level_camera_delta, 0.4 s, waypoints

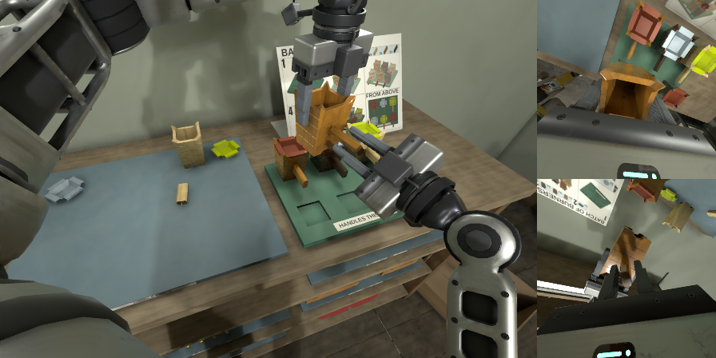R 131 242 326, -51 1 86, -66 65 -39, 27. L 94 222 392, 0 100 0, 87 0 50, 71. Base. Head 26 45. Camera 1338, 0 71 71, 100 0 0

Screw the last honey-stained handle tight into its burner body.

R500500500502499496507 L500500500500500500490
